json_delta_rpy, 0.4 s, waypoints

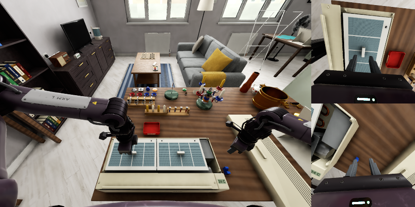R 367 -428 159, 0 -1 -100, 66 -75 1, 36. L 348 124 218, 0 0 -100, 100 0 0, 36. Base. Head 0 45. Camera 136 -2 754, 70 0 -71, 0 -100 0

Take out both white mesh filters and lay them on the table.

{"right": {"position": {"x": -10.7, "y": 146.7, "z": 30.3}, "rotation": {"roll": 0.2, "pitch": 0.0, "yaw": 25.9}}, "left": {"position": {"x": 0.3, "y": 0.3, "z": -0.1}}, "base": {"forward": 0.1, "left": -0.2, "turn_left": 0.0}}
